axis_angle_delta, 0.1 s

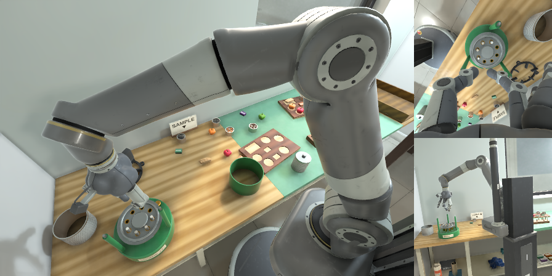R 522 331 275, 2 1 -100, 96 28 3, 17, tips 0 -22 176, 30 124 157, 0 19 178, -30 124 157. Camera 184 353 767, 48 -50 -72, -74 -67 -4

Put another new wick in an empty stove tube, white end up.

position: 0.6 -2.4 4.7; rotation: -0.01 0.85 0.53 0.4; gripper: 1.7; thumb: 0.0 0.1 0.0; index: 0.0 -0.1 0.1; middle: 0.0 0.0 0.0; ring: 0.0 0.0 0.0
